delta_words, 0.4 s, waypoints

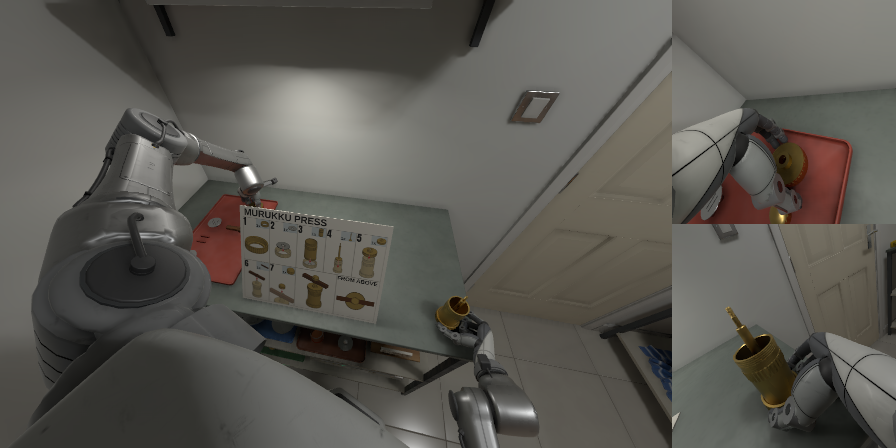R 332 668 245, -47 53 71, 84 1 54, 37, tips 13 14 134, 16 87 135, 7 48 68, -11 46 60. L -349 663 722, 0 100 0, 63 0 -78, 76, tips 11 -5 134, 26 -98 136, 6 -97 135, -11 -43 72. Base. Head 32 47. Camera 684, 0 73 68, 100 0 0

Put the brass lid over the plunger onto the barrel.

R down 3 tipright 1 close 15t496526495i502472494m500500500r500500500 L right 0 tipright 1 close 13t502493500i500505500m500508500r500500500 B500500500
